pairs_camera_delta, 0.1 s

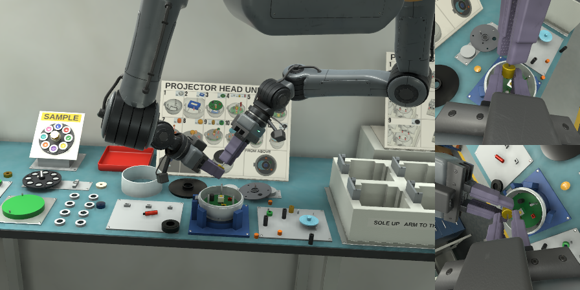R 26 36 1436, -59 81 8, 36 17 92, 17. L -3 67 1435, 69 45 56, 41 38 -83, 18. Base. Camera 780, 4 -92 -40

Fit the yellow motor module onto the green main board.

R: position x=-6 y=+9 z=+1 rotation rx=+0.2 ry=+0.1 rz=+0.0 | L: position x=+0 y=+0 z=+0 rotation rx=+0.1 ry=-0.1 rz=+0.0 grip=-10 | base forward=+0 left=+0 turn_left=+0.0
